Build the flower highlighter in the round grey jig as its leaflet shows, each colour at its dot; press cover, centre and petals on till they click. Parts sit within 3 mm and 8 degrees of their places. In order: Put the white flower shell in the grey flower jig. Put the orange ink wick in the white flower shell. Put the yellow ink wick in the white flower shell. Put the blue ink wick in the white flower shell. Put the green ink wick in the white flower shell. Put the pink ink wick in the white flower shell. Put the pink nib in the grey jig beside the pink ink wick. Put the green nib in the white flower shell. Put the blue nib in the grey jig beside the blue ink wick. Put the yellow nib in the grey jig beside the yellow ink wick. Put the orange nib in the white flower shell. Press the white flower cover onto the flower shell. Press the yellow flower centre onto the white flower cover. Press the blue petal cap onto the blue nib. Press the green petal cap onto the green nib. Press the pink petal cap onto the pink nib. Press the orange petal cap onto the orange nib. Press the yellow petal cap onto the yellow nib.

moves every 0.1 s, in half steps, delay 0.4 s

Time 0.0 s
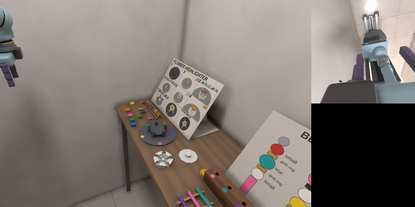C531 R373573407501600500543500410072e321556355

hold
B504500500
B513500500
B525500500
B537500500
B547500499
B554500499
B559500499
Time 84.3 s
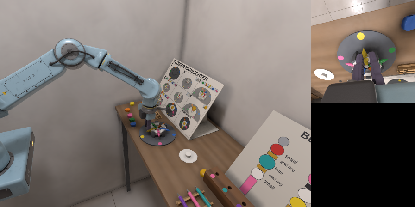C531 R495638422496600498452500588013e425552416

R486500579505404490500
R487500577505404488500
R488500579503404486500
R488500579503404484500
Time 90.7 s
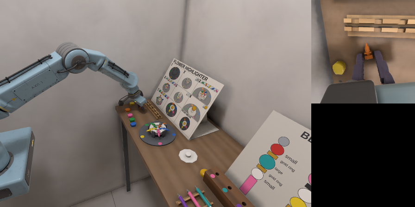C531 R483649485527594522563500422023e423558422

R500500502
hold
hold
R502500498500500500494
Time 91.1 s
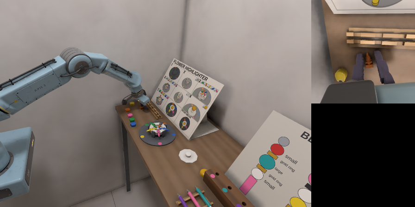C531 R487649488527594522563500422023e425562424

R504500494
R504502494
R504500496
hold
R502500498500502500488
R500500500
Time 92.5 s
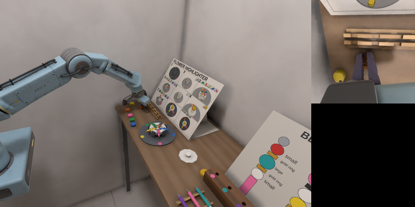C531 R487649487527594522562500422008e425562423

R548462412500480502500
R553480400500478502500
R555492398500476500500
R555498398500476500500
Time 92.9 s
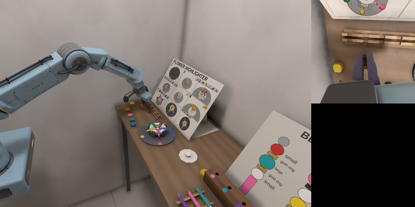C531 R490640481527594522566499425008e426557419

R553502400500478500500
R548508410500480500500
R539512427502484500500
R525514452502490500500
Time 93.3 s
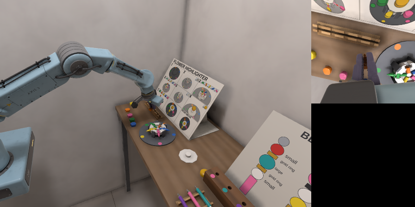C531 R502636459522594526578499438008e434552400

R514512473500494500500
hold
R502502498
hold
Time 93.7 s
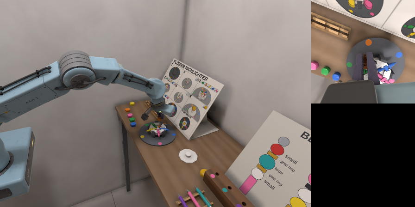C531 R512637441518594530586499449008e442555384

hold
R502504500500502500500
R502506500500504500500
R502508502
R500510502
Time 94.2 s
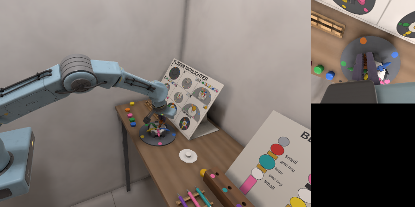C531 R513639439518594530587499451008e443557382

R500508500
R500506500
hold
hold
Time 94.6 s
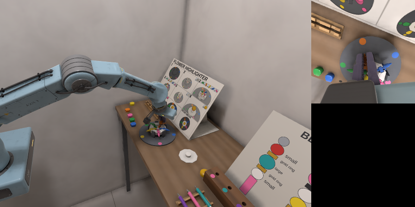C531 R514640439518594529586499449008e443558382

hold
R500502500
R500506500
R500508500
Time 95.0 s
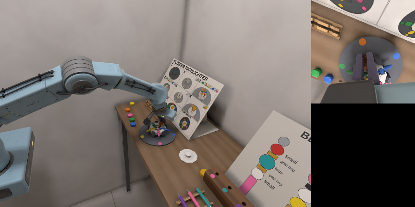C531 R514641439518594529586499449008e443559383

R500508500
R500506500
R500504500500500500505
hold
hold
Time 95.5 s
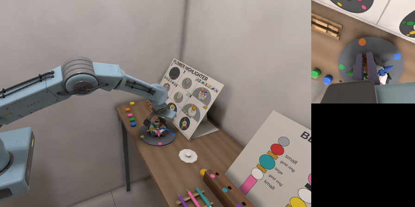C531 R514643439518594529586499449008e444559383

hold
hold
R498498500
R498496500
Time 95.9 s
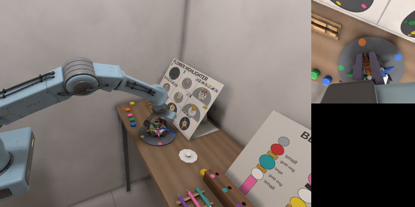C531 R514643439518594529586499449013e444560383

R498490500
R500480498
R509462485500504500500
R520450467498508502520
